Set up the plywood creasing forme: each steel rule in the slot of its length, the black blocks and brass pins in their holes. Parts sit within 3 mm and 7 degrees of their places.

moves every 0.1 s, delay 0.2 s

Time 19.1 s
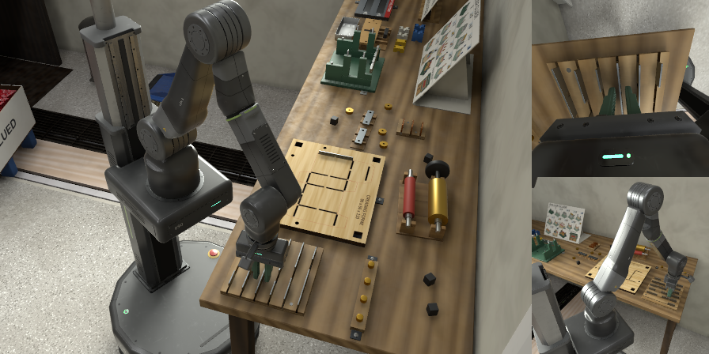C542 R500758441500600500405500531017e479620485

R500499501500500500483
hold
hold
hold
hold
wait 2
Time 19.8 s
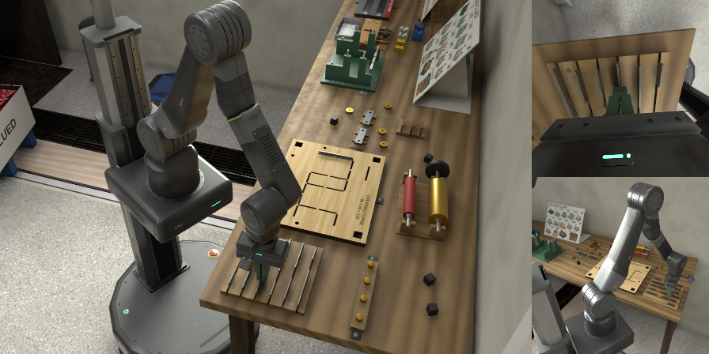C542 R500758441499600500405499531002e479620485

hold
R499493501
R499486501
R500479502500499500500
R502476505500497500500
R505482512500492500500
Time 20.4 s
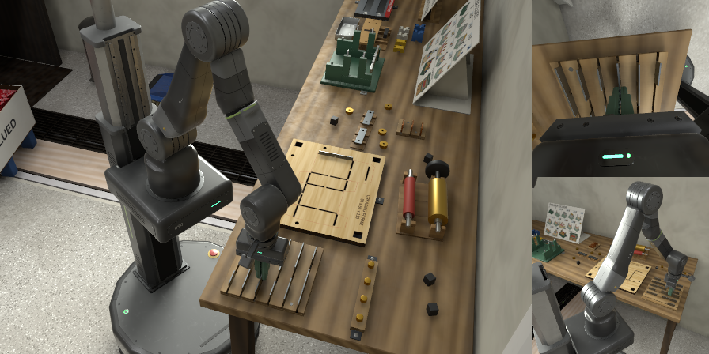C542 R500754442500600500405499531002e476617488

R509490519500488500500
R514496527500485500500
R517499534500483500500
R519499538500482499500
R520499540500481499500
